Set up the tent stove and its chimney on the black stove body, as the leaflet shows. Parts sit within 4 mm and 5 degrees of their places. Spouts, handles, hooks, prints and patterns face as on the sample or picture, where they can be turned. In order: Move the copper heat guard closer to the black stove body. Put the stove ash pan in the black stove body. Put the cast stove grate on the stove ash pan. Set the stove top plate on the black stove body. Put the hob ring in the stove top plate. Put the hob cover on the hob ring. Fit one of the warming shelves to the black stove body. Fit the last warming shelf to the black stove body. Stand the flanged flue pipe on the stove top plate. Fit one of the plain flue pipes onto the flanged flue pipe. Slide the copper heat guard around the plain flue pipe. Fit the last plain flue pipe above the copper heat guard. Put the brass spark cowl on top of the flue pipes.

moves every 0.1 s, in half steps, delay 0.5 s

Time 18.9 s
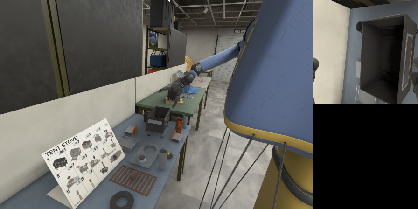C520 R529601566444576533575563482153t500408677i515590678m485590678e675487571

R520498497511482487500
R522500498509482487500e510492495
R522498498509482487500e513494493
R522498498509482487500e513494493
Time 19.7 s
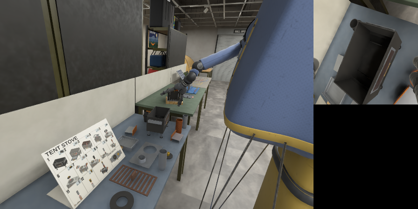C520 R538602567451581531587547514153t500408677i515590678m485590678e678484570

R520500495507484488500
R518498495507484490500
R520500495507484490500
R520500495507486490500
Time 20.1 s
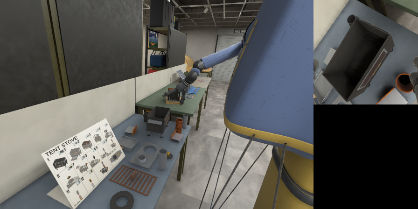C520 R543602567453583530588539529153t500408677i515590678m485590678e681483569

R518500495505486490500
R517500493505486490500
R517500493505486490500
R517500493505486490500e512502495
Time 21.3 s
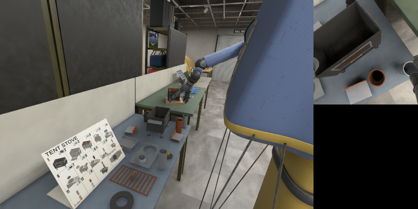C520 R554604565461588526578517560153t500408677i515590678m485590678e685481567

R513500493504488494500
R511500493502490494500
R509500493502492494500e510510495
R509498493502492494500e521528491
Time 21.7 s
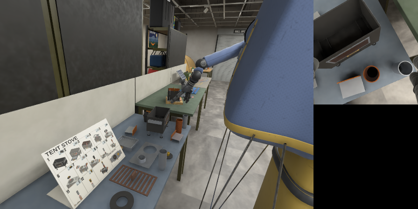C520 R556605564463590525574512566153t500408677i515590678m485590678e686482566

R511500493502490494500e525538488
R513504491502488494500e519536485
R513504489502486494500e519530487
R511504489503486492500e513526493
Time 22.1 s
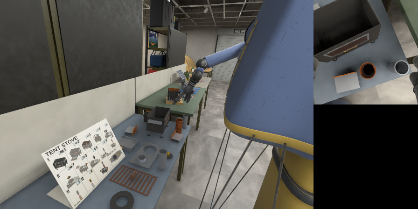C520 R559605563465591524569507572153t500408677i515590678m485590678e687482566

R509500489502488494500
R509498493500492496500
R509500493500494496500
R506498494500496496500
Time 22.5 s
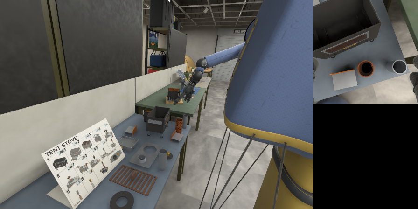C520 R560605563466591524566505575153t500408677i515590678m485590678e689486565

R504498494500496498500
R504498496500496498500
R504498496502496498500
R504498494502496498500
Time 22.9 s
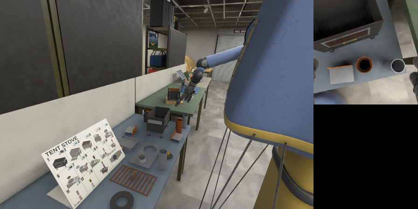C520 R562606562468592522561502580153t500408677i515590678m485590678e690488564

Re508508495
R502498496500498500500
R500496498500498500500
hold
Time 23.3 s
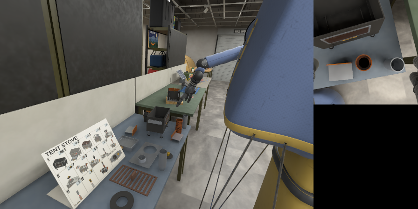C520 R563606561469593521558501581153t500408677i515590678m485590678e690488564

R500496496
hold
hold
hold
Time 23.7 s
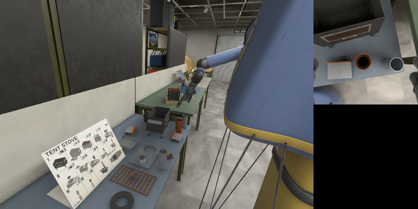C520 R563607561469593521556500583153t500408677i515590678m485590678e691488564

hold
hold
R500496494
R500494494
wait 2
R502498496t500501500i500499500m500499500
R500508494500508500500t500509500i500491500m500491500
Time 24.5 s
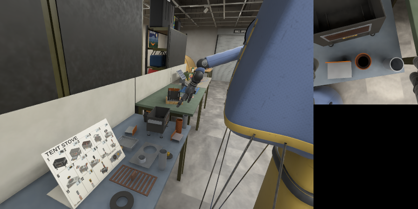C520 R563607560469593521556500583153t500408677i515590678m485590678e691488564

R497522490500516498500t500512500i500488500m500488500
R493536485498528498500t500511500i500489500m500489500
R493548483498540498500t500509499i500490499m500490499
R493556481498550498500t500507500i500489500m500489500
R493558481500554500500t500506500i500489500m500489500
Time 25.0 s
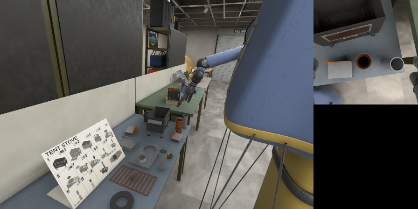C520 R564606560469593521557500582153t500409677i515589678m485589678e690488564

R493558485502552500500t500506500i500488500m500488500
R495556490502546502500t500507500i500489500m500489500
R494548496502530502500t500507500i500489500m500489500e431516515
R500536500502514500500t500508500i500489500m500489500e472524504
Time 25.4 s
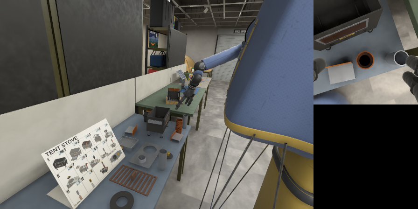C520 R562615558476593526574500567129t500423677i515574678m485574678e672485572

R502518500t500508500i500495500m500495500
Rt500509500i500495500m500495500
Rt500509500
Rt500498500i500499500m500499500
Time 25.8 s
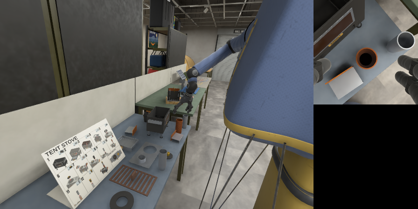C520 R561628556486593534593501538107t500431677i515560678m485560678e650487578

Rt500504500i500493500m500493500
Rt500501500i500499500m500499500
Rt500504500
R500504500t500504500
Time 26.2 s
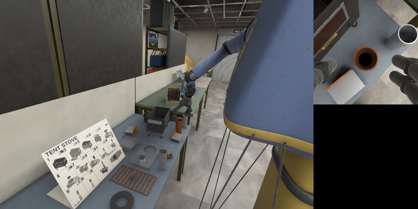C520 R561632557487593535594500535089t500441677i515553678m485553678e648489579

R500520502t500508499i500495499m500495499e504514498
R498542506t500502500i500501500m500501500e502526500
R497562510t500501500i500501500m500501500e488530499
R495568512
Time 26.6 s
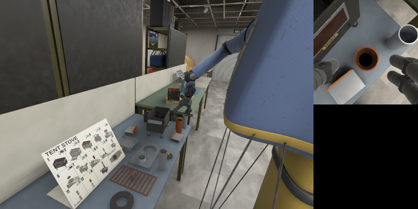C520 R561632557487593535594500535082t500444677i515549678m485549678e648489579

R495560510e488530499
R498546506e498528498
R502532504
R500518502
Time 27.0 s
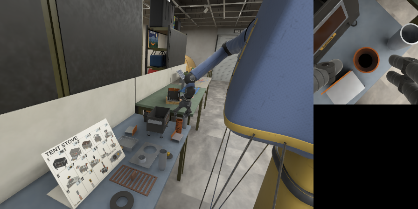C520 R561639558487593535594500535077t500449677i515548678m485548678e646493579

R500508498
hold
hold
hold
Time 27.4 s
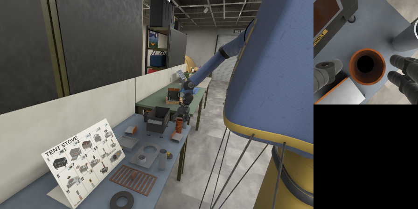C520 R560651561487593535594500535079t500449677i515550678m485550678e643499579

Rt500505500i500495500m500495500
hold
Rt500505500i500495500m500495500
Rt500505500i500495500m500495500
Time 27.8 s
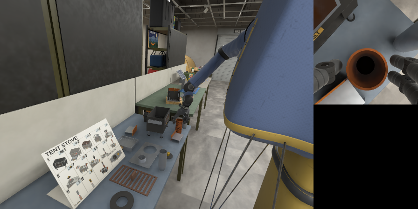C520 R560653561487593535594500535079t500449677i515550678m485550678e642499579

Rt500505500i500495500m500495500
Rt500505500i500495500m500495500
Rt500505500i500495500m500495500
Rt500505500i500495500m500495500
Rt500506500i500495500m500495500
Rt500506500i500495500m500495500
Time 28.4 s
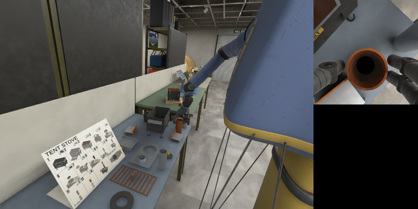C520 R560653561487593535594500535067t500455677i515544678m485544678e642499579

Rt500504499i500497499m500497499
Rt500514496i500490498m500489498
Rt500524492i500482495m500481495
Rt500528490i500478494m500478494
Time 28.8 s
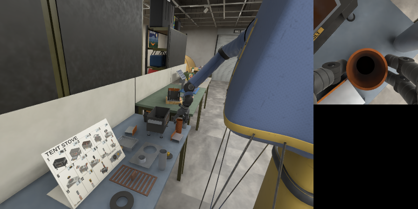C520 R560653561487593535594500535054t500462677i515538678m485538678e642499579

Rt500528491i500477494m500477494
hold
hold
R502480498
R502458498
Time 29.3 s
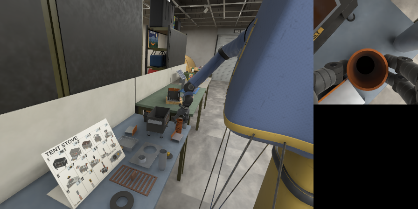C520 R560653561487593535594500535051t500464676i515537678m485537678e642499579

R500426498
R500402498500498500500
R494386500500494500500
R486378501500490500500
R472378504500488498500
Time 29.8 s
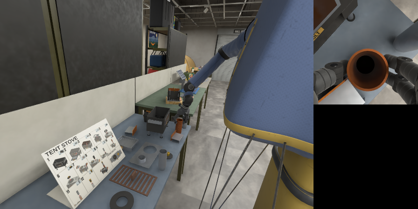C520 R560651561487593535594500535050t500464676i515536678m485537678e645498578

R459382507500486498500
R443390512500486498500e498474504
R433396515500484498500e480470505
R419406516500484498500e463478510
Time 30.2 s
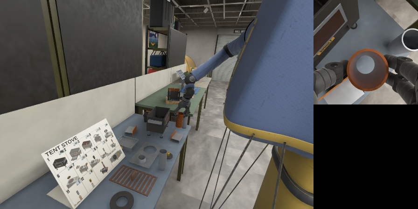C520 R559631561485593534593501538050t500464676i515536678m485537678e656491577

R409418518500484500500e453482509
R398434519500484500500e437482510
R392444523502482500500
R386462522502482500500
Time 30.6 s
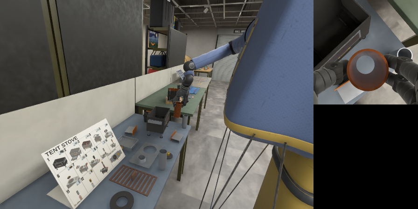C520 R550608564482593532588501547050t500464676i515536678m485537678e656485577

R384480524500482500500
R382496524500482500500
R386510524500482500500e412500504
R388528522502484502500e412508498
